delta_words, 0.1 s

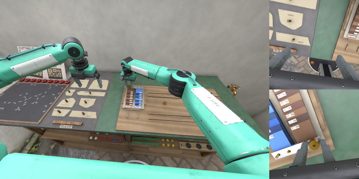R -47 557 579, 0 100 1, -97 0 26, 32. L -249 377 392, 0 100 0, 100 0 -7, 110. Base. Camera 1450, 0 72 69, 100 0 0

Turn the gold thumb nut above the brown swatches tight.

R right 0 ccw 28 L tipaway 0 B500500500
